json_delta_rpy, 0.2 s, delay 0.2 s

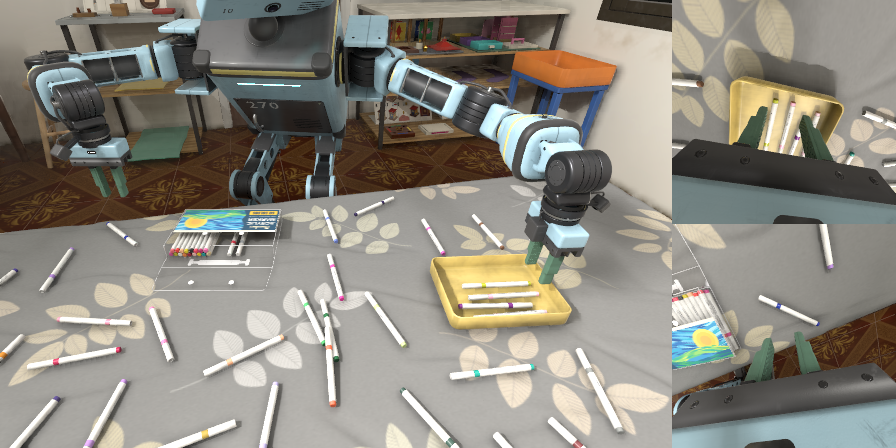R 545 -297 556, -1 0 -100, 12 -99 0, 30. L 627 627 501, -1 0 -100, 98 19 -1, 46. Base. Camera 1237 318 993, -81 -12 -57, -14 99 0

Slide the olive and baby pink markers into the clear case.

{"left": {"position": {"x": 0.0, "y": 0.2, "z": -15.1}, "rotation": {"roll": 0.0, "pitch": -0.4, "yaw": 0.5}, "grip": 0.45}}
